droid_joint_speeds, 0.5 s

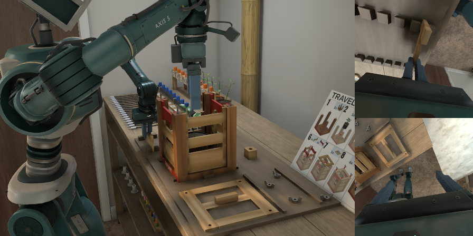R joints 126 56 -97 95 113 -111 43, 423 -299 396, 0 0 -100, 0 -100 0, 110. L joints 96 75 -126 135 66 -83 -9, 268 341 56, -8 25 -96, -95 -30 0, 7. Torso joints 466. Base. Camera 375 -1131 638, 1 94 -33, 100 -3 -4

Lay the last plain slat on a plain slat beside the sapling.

[0.00, 0.00, 0.00, 0.00, 0.00, 0.00, 0.00, 0.00, 0.08, 0.05, 0.07, 0.06, 0.11, -0.11, -0.02, 1.00, 0.000, 0.000, 0.000, 0.000]
